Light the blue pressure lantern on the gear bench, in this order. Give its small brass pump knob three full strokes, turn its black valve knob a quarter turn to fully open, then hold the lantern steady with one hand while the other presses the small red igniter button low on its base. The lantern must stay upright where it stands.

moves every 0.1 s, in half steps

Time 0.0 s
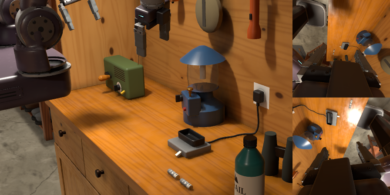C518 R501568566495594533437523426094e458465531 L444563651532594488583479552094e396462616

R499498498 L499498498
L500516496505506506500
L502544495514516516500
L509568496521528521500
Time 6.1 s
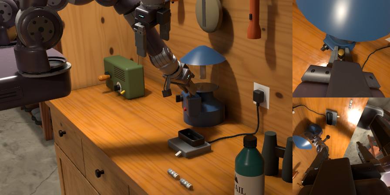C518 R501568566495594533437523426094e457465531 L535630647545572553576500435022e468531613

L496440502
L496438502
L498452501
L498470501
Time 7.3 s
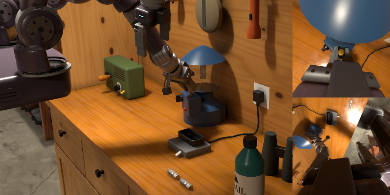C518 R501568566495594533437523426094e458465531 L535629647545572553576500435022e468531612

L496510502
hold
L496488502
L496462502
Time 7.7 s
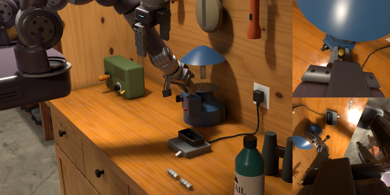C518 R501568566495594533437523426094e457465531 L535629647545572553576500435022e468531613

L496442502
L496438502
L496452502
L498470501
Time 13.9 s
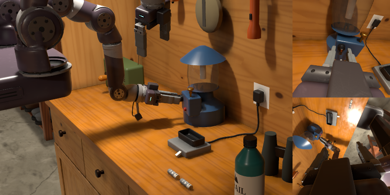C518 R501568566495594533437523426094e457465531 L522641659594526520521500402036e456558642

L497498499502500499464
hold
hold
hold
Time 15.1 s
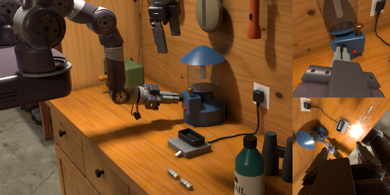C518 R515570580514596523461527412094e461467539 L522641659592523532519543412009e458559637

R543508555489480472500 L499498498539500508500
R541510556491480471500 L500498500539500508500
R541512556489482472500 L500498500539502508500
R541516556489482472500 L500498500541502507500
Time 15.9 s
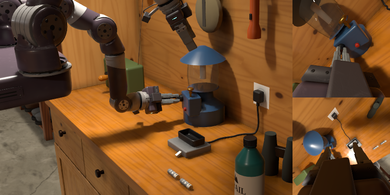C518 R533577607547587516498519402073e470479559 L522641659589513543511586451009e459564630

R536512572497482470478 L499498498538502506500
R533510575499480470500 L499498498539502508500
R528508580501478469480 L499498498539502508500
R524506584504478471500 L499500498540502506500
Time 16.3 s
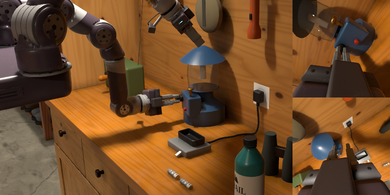C518 R540580624561575524518517403031e471489568 L522640659589507545505597477009e458568629

R519504588505478473484 L499500498540502506500
R514504591508476474500 L499500498539502508500
R506504590510476473494e502556532 L499500498535502508500
R500504586510476478500 L499500498522502505500
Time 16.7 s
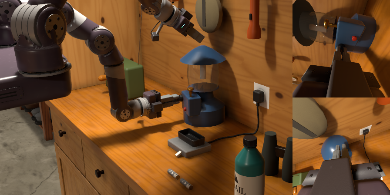C518 R543582644568562539537516409008e472501576 L522640659589500546500600500009e456573628

R498502576509476481500
R496500557508482485500
R495498536507488490500
R496498515
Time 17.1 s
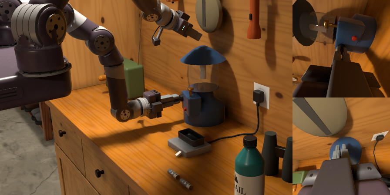C518 R542583655568554549548516414008e471510580 L522640660589499546501600501009e456573628

hold
R499498498502498499500
hold
hold
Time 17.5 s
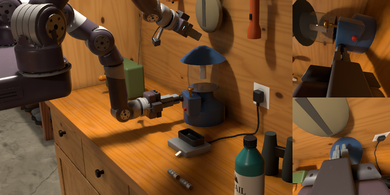C518 R542583656568553550550517415008e471511580 L522640660589499546501600501009e456574628

R500498496
hold
R499496494
hold
R499498494
hold
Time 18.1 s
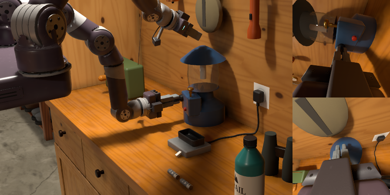C518 R542582655568553550550517415008e471510579 L522640660589499546501600501009e456574628

hold
hold
L498500496508500503519
hold
hold
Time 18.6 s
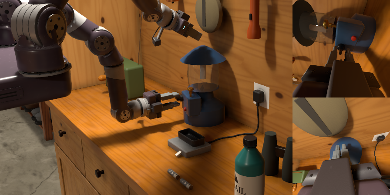C518 R542583655568553550550517415008e471510579 L522641659589499546500600502028e456574628

L499498498505500502500
R508502503 L487498495
R525514515 L465500487499502503500
R536522521500502500500 L466508478495506509486
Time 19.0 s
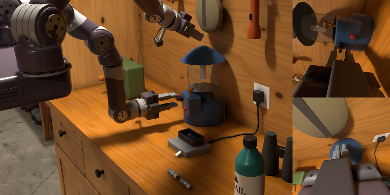C518 R545584657568553550550517415008e473513581 L519641658589500545498600503028e456573628

R539524522 L489520472492512515500
R533526520 L507526468487516519492
R524526513 L510528464486518522500
R511524506 L517522470489514518495
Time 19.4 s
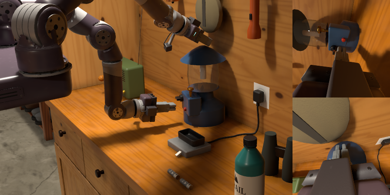C518 R552590662568554549549517414008e478523585 L519647652592516535484599496002e457569628

R501522502 L528512485492510512500
R495524498 L526504494
L513502499
hold
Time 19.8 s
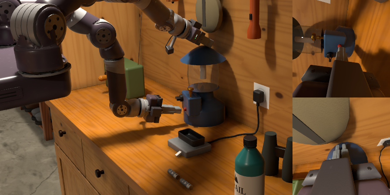C518 R553591662570551550549517415008e478526585 L523649650593522530479598493000e458568628

hold
hold
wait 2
L501498502
hold
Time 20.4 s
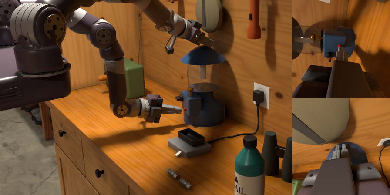C518 R553591662570551550549517415008e478526585 L524649650593522530479598493000e458568628

hold
hold
L508498503
L518498505500502500500
L520500504
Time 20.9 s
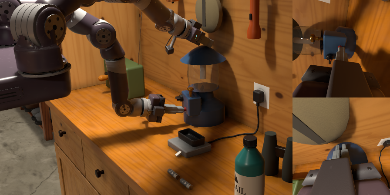C518 R553591662570551550549517415008e478526585 L526649651593522529479598494000e458568629

L517500503
L517500503
L520500506
L520500504
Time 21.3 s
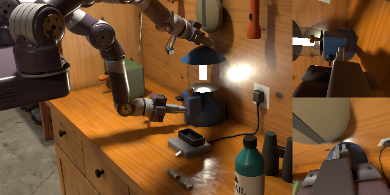C518 R553591663570551550549517415008e478527585 L527649651593522529479598493000e458569629

hold
hold
L491498500
R489518492 L464498495501498502540
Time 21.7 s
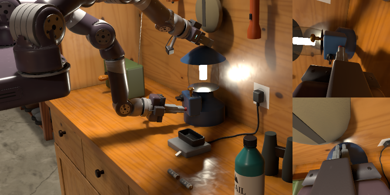C518 R553591663570551551549517415008e478527585 L525648651593522529479598493000e458569629

R486500489 L443490487500498504540
R480478481495500504520 L431476479497500508540e513454505
R466458465 L434458478495500518538
R454444449500500500540 L444446480492500526540
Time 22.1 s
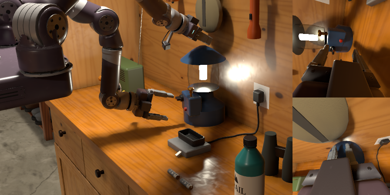C518 R549586658569553550549517414043e476519583 L512643647590533529469594490091e461558630

R446446437500500500528 L457452483492500526516
R445452433498500501534 L471466489493500523500
R447456434 L487482495
R452460441500500500512 L496494497
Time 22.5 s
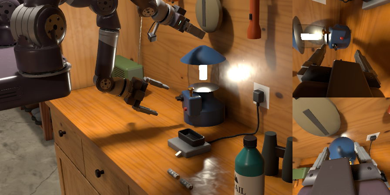C518 R537575644569553550549517415093e467503572 L507637645585545527457589486094e462542630

R462470452
R473478466
R484486481 L497498499
hold
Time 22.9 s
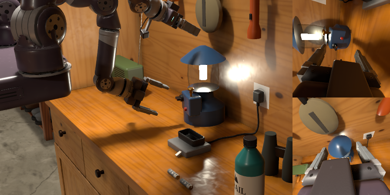C518 R533571638569552550549517415094e462497565 L507637645585545527457589486094e462542630

hold
hold
hold
hold
R496496500 L498498496
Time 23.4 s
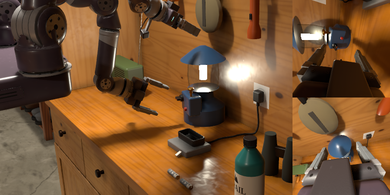C518 R533571638569553550549517415094e462497565 L507637645585545527457589486094e462542630

L497498495
hold
hold
hold
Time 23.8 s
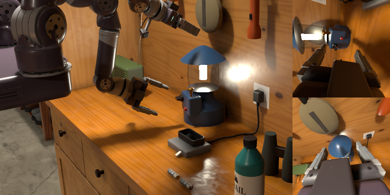C518 R532571639569553550549517415094e462497565 L507637645585545527457589486094e462542630

hold
hold
hold
hold
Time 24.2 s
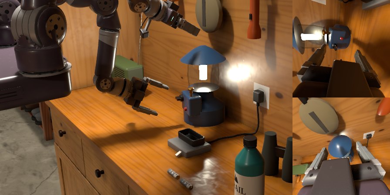C518 R532571639569553550549517415094e462497565 L507637645585545527457589486094e462542630

hold
hold
hold
hold
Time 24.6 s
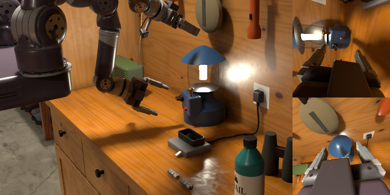C518 R532571639569553550549517415094e462497565 L507637645585545527457589486094e462542630

done
